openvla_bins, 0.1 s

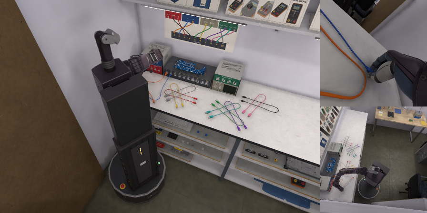R -195 -208 1917, -12 61 79, -74 48 -48, 6, tips 13 31 104, 17 51 105, 4 49 105, -10 44 102, -24 46 92. Base. Camera 2125, -3 -65 -76

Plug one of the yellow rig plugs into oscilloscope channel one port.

129 129 128 128 128 128 0 128 128 128 128 128 128 128 128 128 128 128 128 128 128 128 128 128 128
